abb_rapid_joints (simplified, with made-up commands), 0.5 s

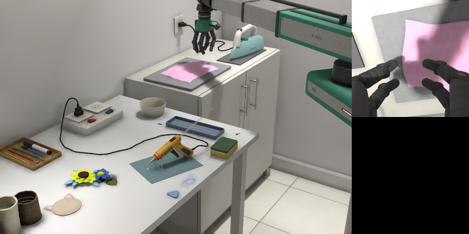R joints 77 198 218 0 -90 -110, 258 -873 897, 0 0 -100, 84 55 0, 40, tips 18 -28 147, 18 28 147, -18 28 147, -18 -28 147. Torso joints 813. Camera 931 1190 1555, -22 -88 -42, -97 26 -2
MoveAbsJ [76.6,198.4,218.2,0.0,-89.9,-109.9], v10, fine, tool0;
g_MoveTo 39.8;
Set_thumb [18.4,-28.2,146.6];
Set_index [18.4,27.6,147.0];
Set_middle [-18.4,27.6,147.0];
Set_ring [-18.4,-27.5,147.0];
Set_torso [812.9];

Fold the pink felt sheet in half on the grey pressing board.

g_MoveTo 40.1;
Set_thumb [18.4,-28.4,146.7];
Set_index [18.4,27.9,147.1];
Set_middle [-18.4,27.9,147.1];
Set_ring [-18.4,-27.9,147.1];
Set_torso [757.8];
